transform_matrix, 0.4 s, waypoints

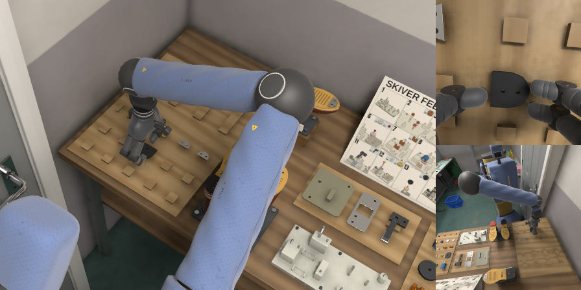R 723 45 31, 0 0 -100, -96 27 0, 48, tips 0 -36 159, 15 35 160, -15 34 160. Base. Camera -167 -329 1384, 58 10 -81, 28 -96 8
matrix: -0.269 -0.963 0.003 0.723 -0.963 0.269 -0.001 0.045 0.000 -0.003 -1.000 0.031; gripper: 0.048; thumb: 0.000 -0.036 0.159; index: 0.015 0.035 0.160; middle: -0.015 0.034 0.160
base: 0.000 0.000 0.000

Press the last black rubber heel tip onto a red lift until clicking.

matrix: -0.270 -0.963 0.004 0.722 -0.963 0.270 0.000 0.045 -0.001 -0.004 -1.000 0.022; gripper: 0.049; thumb: 0.000 -0.037 0.159
